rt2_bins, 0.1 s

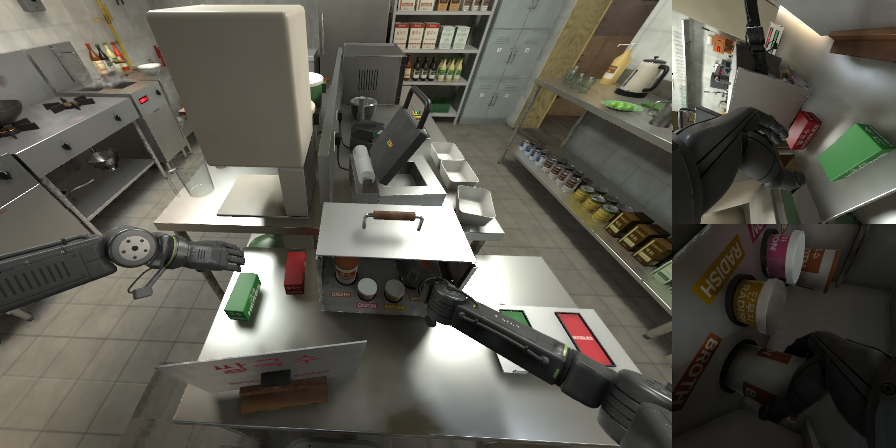R 573 -209 69, 72 -42 -56, 51 86 0, 66, tips 12 -2 104, 18 76 105, 3 76 105, -10 76 102, -23 74 92. L 466 289 189, 45 7 -89, -10 100 3, 50, tips 12 -8 105, 18 -70 106, 3 -70 106, -11 -70 102, -23 -72 92. Base. Camera 135 5 671, 72 4 -70, 5 -100 0

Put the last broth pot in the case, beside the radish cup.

0 128 128 128 128 128 128 18 128 124 128 128 132 128 128 132 128 128 133 128 128 130 127 128 128 128 128 128 128 98 128 128 128 128 128 128 128 128 128 128 128 128 128 128 128 128 128 128
